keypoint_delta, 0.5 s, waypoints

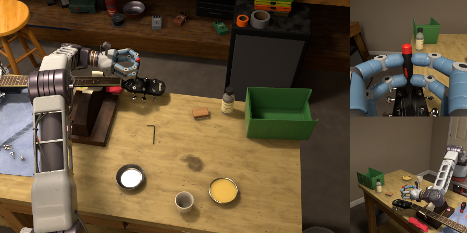R -158 1018 1029, 98 19 -6, -6 1 -100, 9, tips 18 -13 130, 18 11 130, -18 9 131, -18 -10 131. Base. Camera 1194, -2 79 61, 100 2 0

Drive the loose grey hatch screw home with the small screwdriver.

R512496448472491600491494621t500516489i501473478m501478483r501526478 B500500500
